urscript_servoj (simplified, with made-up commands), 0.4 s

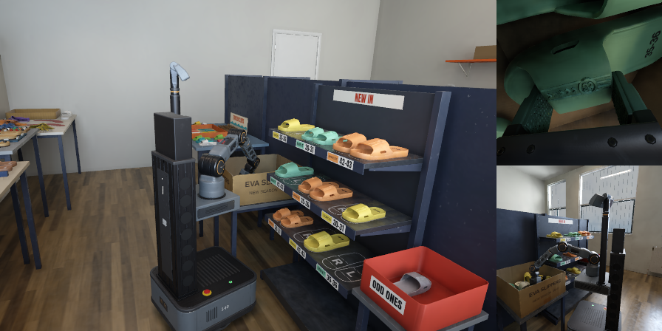R joints -26 63 72 26 55 -75, 510 299 618, -27 27 -93, -96 4 29, 71. Torso joints 327. Base. Camera -833 -1420 1375, 60 75 -27, 78 -62 3
servoj([-0.4619, 1.0915, 1.2604, 0.4498, 0.9672, -1.3173])
rq_move(63)
set_torso([0.327])
set_base([0.000, 0.000, 0.0000])

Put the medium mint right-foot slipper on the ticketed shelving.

servoj([-0.4602, 1.0668, 1.2684, 0.4452, 0.9842, -1.3106])
rq_move(92)
set_base([0.000, 0.000, 0.0004])
